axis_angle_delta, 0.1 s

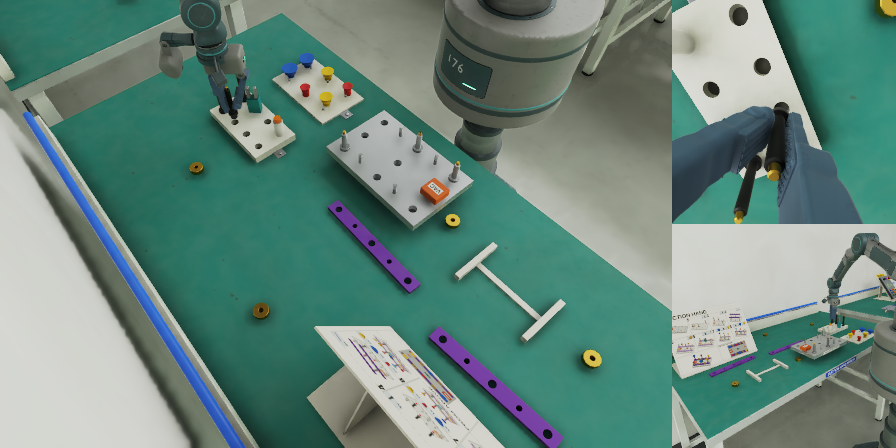R 654 -271 895, 1 0 -100, 78 -62 1, 10. Base. Camera 942 549 1652, -31 -45 -84, -79 61 -3

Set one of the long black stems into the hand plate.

position: -2.2 2.1 2.8; rotation: 0.34 0.94 0.04 0.2; gripper: 0.0
base: 0.0 0.0 0.0
